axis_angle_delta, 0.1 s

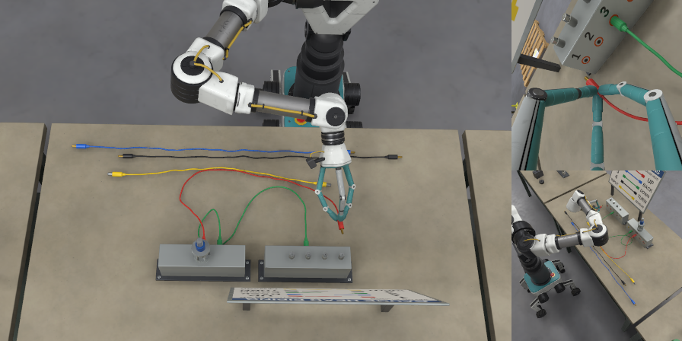R 660 6 75, 75 14 -65, -64 -11 -76, 3, tips 0 -6 198, 7 6 199, -7 5 199. Base. Camera 1305 -237 1703, -43 1 -90, -2 100 2

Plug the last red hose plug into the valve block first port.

position: 2.9 -0.4 -1.6; rotation: -0.07 -0.03 -1.00 8.7; gripper: 1.1; thumb: 0.0 1.4 -0.5; index: -1.9 -1.2 -0.9; middle: 1.9 -1.3 -1.0
base: 0.0 0.0 0.0
